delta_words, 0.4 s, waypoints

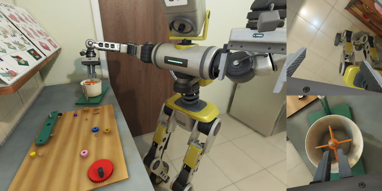R -364 299 939, -2 92 -38, -100 0 3, 15. L 257 132 339, 0 100 0, -67 0 74, 110. Base. Camera 441, -1 44 90, 100 3 0

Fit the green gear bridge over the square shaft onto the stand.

R left 16 up 25 near 68 tipnear 3 cw 6 L right 0 B500500500
